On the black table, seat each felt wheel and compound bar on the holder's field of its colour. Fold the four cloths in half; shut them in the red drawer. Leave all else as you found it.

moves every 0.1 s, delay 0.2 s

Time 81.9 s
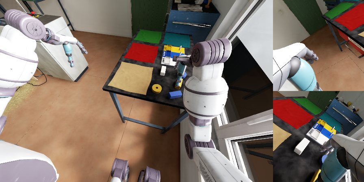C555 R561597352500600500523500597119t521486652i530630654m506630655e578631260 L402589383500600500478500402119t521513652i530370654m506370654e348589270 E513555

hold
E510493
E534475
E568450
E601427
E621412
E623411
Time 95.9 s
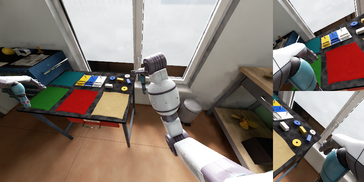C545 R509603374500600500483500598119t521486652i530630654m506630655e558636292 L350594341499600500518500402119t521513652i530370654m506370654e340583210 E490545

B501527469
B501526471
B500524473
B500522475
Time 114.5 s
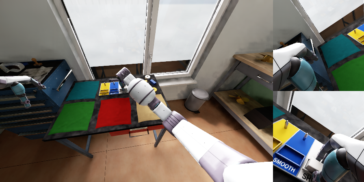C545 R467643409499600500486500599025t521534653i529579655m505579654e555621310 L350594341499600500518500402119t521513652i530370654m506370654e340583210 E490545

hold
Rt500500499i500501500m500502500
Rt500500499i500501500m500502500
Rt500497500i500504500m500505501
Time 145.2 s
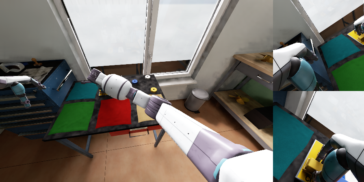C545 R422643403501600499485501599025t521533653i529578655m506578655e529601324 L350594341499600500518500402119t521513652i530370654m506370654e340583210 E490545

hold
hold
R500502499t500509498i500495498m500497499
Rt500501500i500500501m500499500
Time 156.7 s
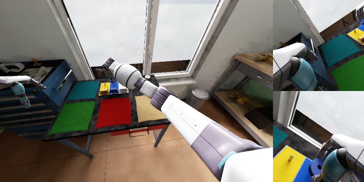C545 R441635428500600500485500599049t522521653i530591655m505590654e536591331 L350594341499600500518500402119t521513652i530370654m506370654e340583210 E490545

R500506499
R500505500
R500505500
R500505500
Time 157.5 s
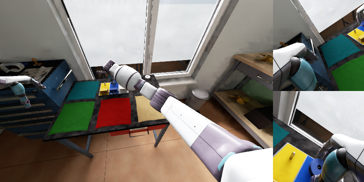C545 R441639428500600500485500599049t522521653i530591655m505590654e536593330 L350594341499600500518500402119t521513652i530370654m506370654e340583210 E490545

R500506500
R500506500
R500506500
R500505500
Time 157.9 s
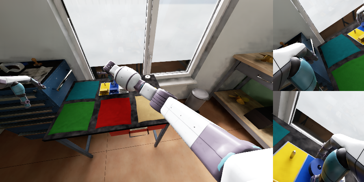C545 R441641428500600500485500599049t522521653i530591655m505590654e535594329 L350594341499600500518500402119t521513652i530370654m506370654e340583210 E490545

R500506500
R500506500
R500506500
R500504500
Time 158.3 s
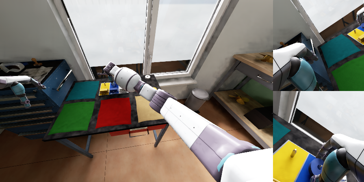C545 R441644428500600500485500599049t522521653i530591655m505590654e535595329 L350594341499600500518500402119t521513652i530370654m506370654e340583210 E490545

R500503500
hold
hold
Rt500509499i500494499m501497499
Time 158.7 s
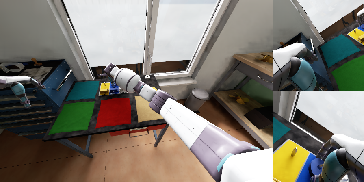C545 R441645428500600500485500599049t522521653i530591655m505590654e535595329 L350594341499600500518500402119t521513652i530370654m506370654e340583210 E490545

Rt500499500i500499500m500499500
Ri500501500m500501500
hold
Rt500501500i500502500m500502500
Rt501500500i500502500m500502500
Rt500496500i500507500m500505500
Rt500493500i500511500m500509500
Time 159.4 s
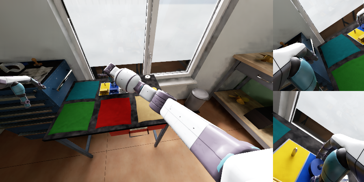C545 R441645428500600500485500599053t521519653i530592655m506592654e535595329 L350594341499600500518500402119t521513652i530370654m506370654e340583210 E490545

Rt500492500i500512500
Rt500497500i500510500
Ri500503500
Rt500502500i500498500m500502500
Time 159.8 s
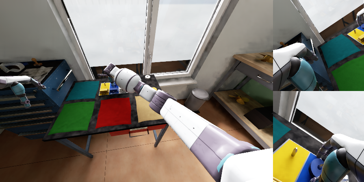C545 R441645428500600500485500599067t521513653i530601655m505599654e535595328 L350594341499600500518500402119t521513652i530370654m506370654e340583210 E490545

Rt500503500i500499500
Ri500496500
Rt500504500i500499500m500499500
Rt500507500i500497500m500498500
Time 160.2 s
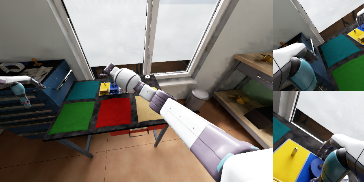C545 R441645428500600500485500599068t521513653i530603655m505601654e535595328 L350594341499600500518500402119t521513652i530370654m506370654e340583210 E490545

Rt500509499i500496500
R500499500i500497500
R500496500t500503500i500498500
R500488500t500495501i500500499m500501501
R501479500t500492501i500501500m500502501e504491505
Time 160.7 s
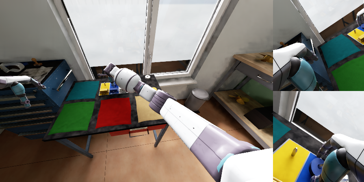C545 R441645428500600500485500599058t521521653i530600655m506599654e535595328 L350594341499600500518500402119t521513652i530370654m506370654e340583210 E490545

R503470501t500493500i500503500m500503500e506488507
R507464503t500493500i500506501m500505500e509486509
R516467506t500493500i500507500m500507500
R529478511t500495500
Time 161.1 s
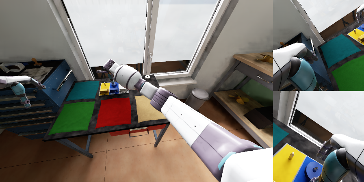C545 R441636428500600500485500599067t521514654i530601655m505601655e536593330 L350594341499600500518500402119t521513652i530370654m506370654e340583210 E490545

R539490515499501500500
R542497516
R542500516500501500500
R543501515500501500500e529499501
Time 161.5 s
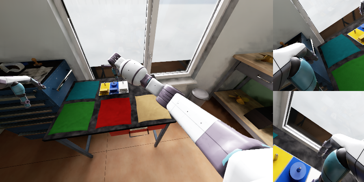C545 R454628433500600500486500599079t521508654i530608655m505608655e544590333 L350594341500600500518500402119t521513652i530370654m506370654e340583210 E490545

R543500515500501500500
R542499516500501500500
R542502515500501500500
R543501516
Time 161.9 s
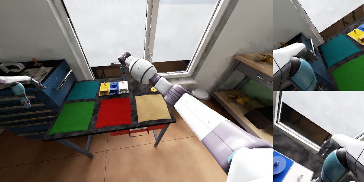C545 R471628439500600500487500599079t521508654i530608655m505608655e556590333 L350594341500600500518501402119t521513652i530370654m506370654e340583210 E490545

R543501515500501500500
R542499516e523495500
R542500516500502500500e522494500
R542500516e521494500
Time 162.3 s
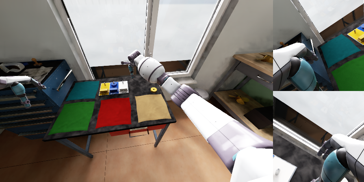C545 R489628446500600500488500599079t521508654i530608655m505608655e565590333 L350594341500600500518500402119t521513652i530370654m506370654e340583210 E490545

R542501515
R543500515500501500500
R542500515
R543500516500501500500
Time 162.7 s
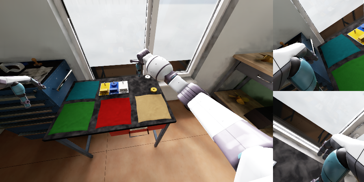C545 R506628452500600500490500599079t521508654i530608655m505608655e574587333 L350594341500600500518500402119t521513652i530370654m506370654e340583210 E490545

R541504515500501500500
R539510514
R530518511500501500500
R516523506
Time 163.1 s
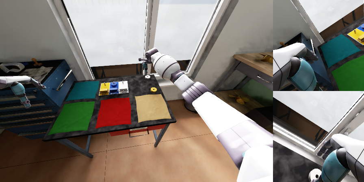C545 R523629459499600499491500600079t521508654i530608655m505608655e580585332 L350594341499600500518500402119t521513652i530370654m506370654e340583210 E490545

R504522501
R500517500e500504498
R499508500
hold
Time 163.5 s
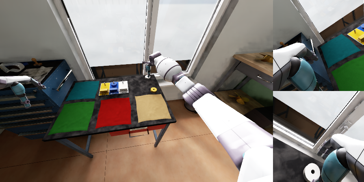C545 R529638461499600499492501600079t521508654i530608655m505608655e581587331 L350594341499600500518500402119t521513652i530370654m506370654e340583210 E490545

hold
R500500500
hold
R500501500t500501500i500499500m500499500
R500502500t500505500i500496500m500498500
R500504500t500501500i500499500m500499500
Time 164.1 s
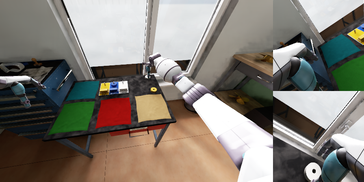C545 R529639461500600499492501600079t521508654i530608655m505608655e581587331 L350594341499600500518500402119t521513652i530370654m506370654e340583210 E490545

R500507499t500504500i500497500m500498499
R500511499t500499500i500501500m500500499
R500514499
R499514499m500501500
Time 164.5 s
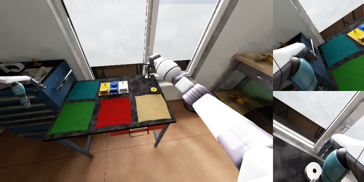C545 R529640461500600499492501600075t521511654i530606655m505606655e581588331 L350594341499600500518500402119t521513652i530370654m506370654e340583210 E490545

R500512499
R500509499
R500506500
R500503500
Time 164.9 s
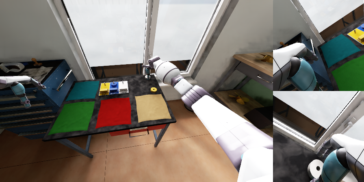C545 R529646460499600499492501600076t521510654i530606655m505606654e580590330 L350594341499600500518500402119t521513652i530370654m506370654e340583210 E490545

hold
Rt500501500i500498500m500498501
Rt500504500i500495500m500495501
Ri500495500m500495500
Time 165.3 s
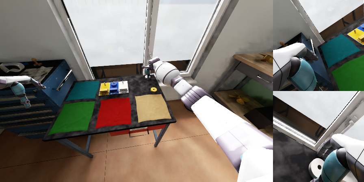C545 R529647460500600499492501600076t521510654i530606655m505606654e579591330 L350594341499600500518500402119t521513652i530370654m506370654e340583210 E490545

Ri500495500m500495500
Rt500503500i500495500m500495500
Rt500504500i500495500m500495500
Ri500495500m500495500
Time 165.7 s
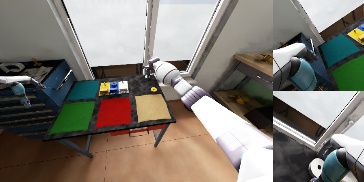C545 R529647460500600500492500600067t521514654i530600655m506602655e579591330 L350594341499600500518500402119t521513652i530370654m506370654e340583210 E490545

Rt500504500i500495500m500495500
Rt500504500i500495500m500495500
Rt500504500i500495500m500495500
Rt500504500i500495500m500495500
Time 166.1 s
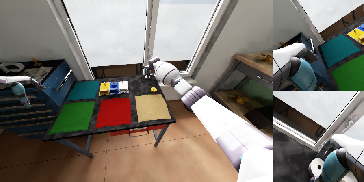C545 R529647460500600500492500600057t521518654i530594655m506596655e580591330 L350594341499600500518500402119t521513652i530370654m506370654e340583210 E490545

Rt500499500i500501500m500495500
Ri500501500m500495500
Rt500504499i500497499m500499499
Rt501513498i500492499m500498499
Rt501519497i500489498m500497498
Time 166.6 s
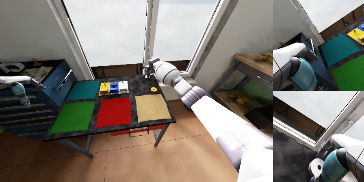C545 R529647460499600500492500600054t521518654i530593655m506591655e580590330 L350594341499600500518500402119t521513652i530370654m506370654e340583210 E490545

Rt501518497i500489498m500495498
Ri500488498m501494499
Rt501517498
hold
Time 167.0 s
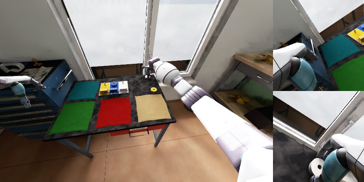C545 R529647460500600500492500600050t521521653i530592654m505591654e579591330 L350594341499600500518500402119t521513652i530370654m506370654e340583210 E490545

Ri499488498
hold
hold
R500496500
